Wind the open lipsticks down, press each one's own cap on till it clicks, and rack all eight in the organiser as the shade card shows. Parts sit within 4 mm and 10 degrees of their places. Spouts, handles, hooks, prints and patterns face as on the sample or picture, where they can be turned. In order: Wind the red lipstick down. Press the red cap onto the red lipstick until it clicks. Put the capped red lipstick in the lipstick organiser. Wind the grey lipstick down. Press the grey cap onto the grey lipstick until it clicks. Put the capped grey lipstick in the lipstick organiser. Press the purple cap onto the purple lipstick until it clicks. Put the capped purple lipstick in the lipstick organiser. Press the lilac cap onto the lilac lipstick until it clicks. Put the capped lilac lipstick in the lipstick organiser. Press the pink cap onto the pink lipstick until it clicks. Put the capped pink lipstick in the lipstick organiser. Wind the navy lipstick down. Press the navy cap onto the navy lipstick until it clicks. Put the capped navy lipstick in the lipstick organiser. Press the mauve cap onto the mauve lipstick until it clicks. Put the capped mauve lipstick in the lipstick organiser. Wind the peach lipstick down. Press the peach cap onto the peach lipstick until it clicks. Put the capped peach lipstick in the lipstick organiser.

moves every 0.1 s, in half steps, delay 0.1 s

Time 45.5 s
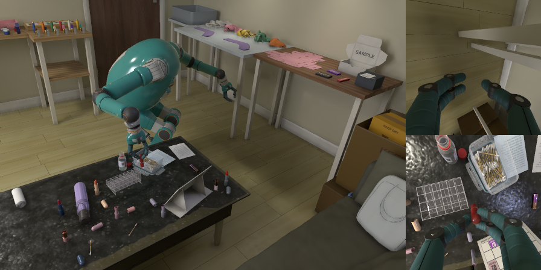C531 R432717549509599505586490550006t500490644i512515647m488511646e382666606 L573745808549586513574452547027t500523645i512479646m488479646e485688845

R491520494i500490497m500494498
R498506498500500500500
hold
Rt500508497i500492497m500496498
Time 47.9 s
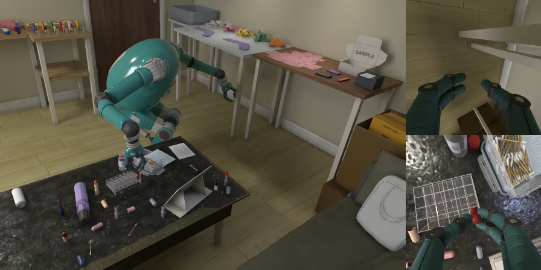C531 R431734548500600504586497550006t500490644i512515647m488511646e385671604 L573745808548587513574452547027t500523645i512479646m488479646e485688845

hold
R500498500t500506498i500494498m500497499 L500484500
Rt500503499i500497499m500499500 L500464500
R500498500t500499500i500501500m500501500 L500436500
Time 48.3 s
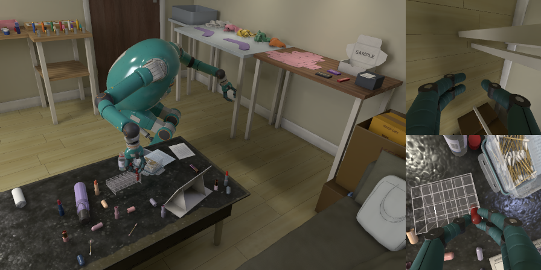C531 R431734548500600504586498550007t500490644i512515647m488511646e385671604 L573743808548586513574452547027t500523645i512479646m488479646e485687846

Rt500498500i500502500m500502500 L500414500
Rt500497500i500503500m500503500 L500402500
R500498500t500496500i500503500m500505500 L500404498
R500490500t500492500i500507499m500509500 L500428498
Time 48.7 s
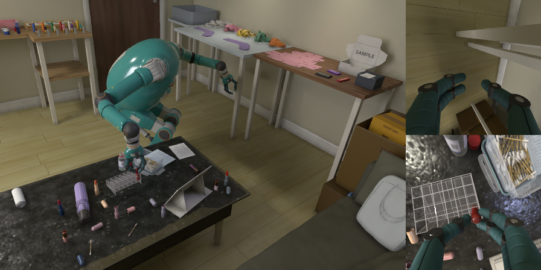C531 R431734548500600504586498550012t500487645i512518647m488513646e385671604 L573724808549586513574451547027t500523645i512479646m488479646e488677849

R500480500t500492500i500504499 L500456500
R500458500t500494501i500502500m500505501 L500480500
R500434500t500496501
R500412500
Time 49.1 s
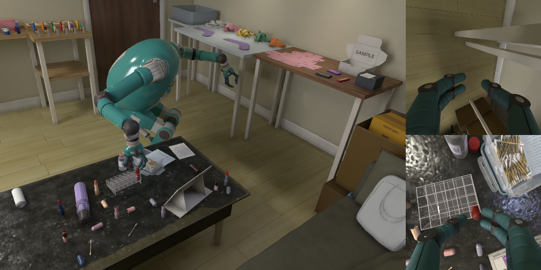C531 R431726548500600504586498550026t500479645i512523647m488521646e383666604 L573715808548586513574452547027t500523645i512479646m488479646e489674850

R500400500i500499500 L500500502
R500400500500500500500e494432491
R500406502e493432495
R500432500e499442494
